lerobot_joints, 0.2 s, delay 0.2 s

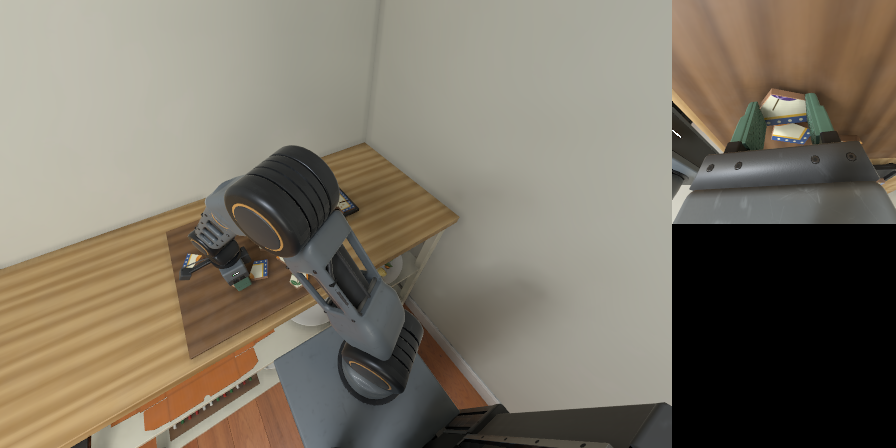R joints -29 25 114 0 41 114, 419 200 39, 0 0 -100, 100 10 0, 50. Torso joints 462. Base. Camera 7 128 646, 56 -33 -76, -51 -86 0
{"j1.pos": -29.2, "j2.pos": 24.5, "j3.pos": 114.3, "j4.pos": -0.2, "j5.pos": 41.3, "j6.pos": 113.8, "grip.pos": 54, "t1.pos": 462.4, "forward.pos": 0.0, "left.pos": 0.0, "turn_left.pos": 0.0}

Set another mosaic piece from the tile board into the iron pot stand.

{"j1.pos": -20.9, "j2.pos": 19.8, "j3.pos": 115.9, "j4.pos": -0.1, "j5.pos": 44.4, "j6.pos": 120.6, "grip.pos": 50, "t1.pos": 462.4, "forward.pos": 0.2, "left.pos": 0.0, "turn_left.pos": 0.0}
